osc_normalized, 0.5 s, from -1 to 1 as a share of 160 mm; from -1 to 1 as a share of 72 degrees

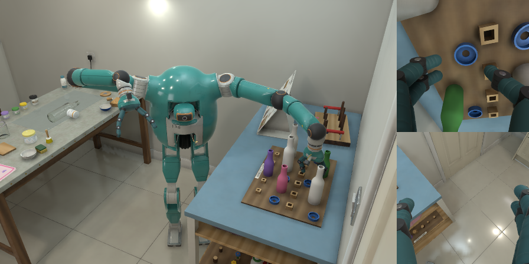R 532 -201 349, 72 27 -64, 35 -94 0, 126, tips 0 -75 146, 12 74 147, -12 74 147. L 545 557 85, -8 9 -99, -71 -71 0, 55, tips 0 37 145, 12 -35 146, -12 -35 146. Base. Camera 1725 -21 1037, -86 5 -51, 7 100 -1

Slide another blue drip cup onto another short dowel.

[0.000, 0.000, 0.000, 0.000, 0.000, 0.000, -1.00, 0.000, 0.000, 0.000, 0.000, 0.000, 0.000, 0.000, 0.000, 0.000, -0.050, 0.006, -0.126, 0.000, 0.000, 0.000, 0.12, 0.000, 0.000, 0.000, 0.000, 0.000, 0.000, 0.000, 0.000, 0.000, 0.000, 0.000, 0.000]
